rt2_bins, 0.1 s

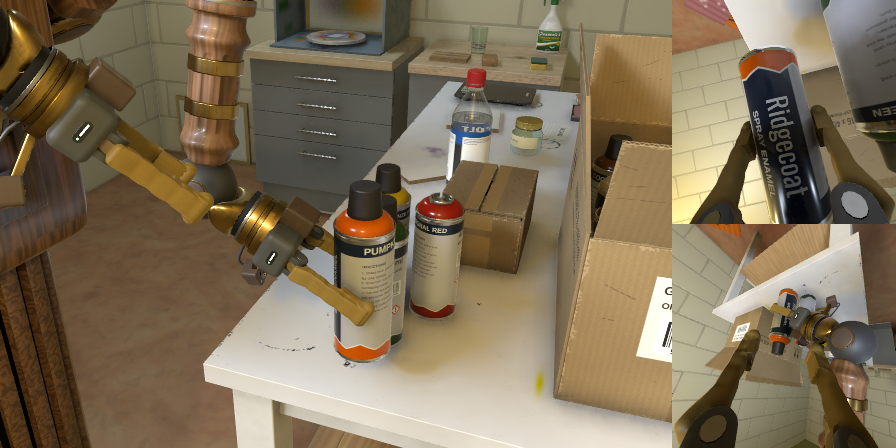R 400 41 296, 47 53 -71, -75 66 0, 58. L 516 184 140, 85 19 -50, -22 98 1, 64. Camera 757 -365 526, -40 80 -45, 89 45 0

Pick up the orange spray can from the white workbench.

0 124 143 129 128 128 128 106 116 129 128 128 128 113 115
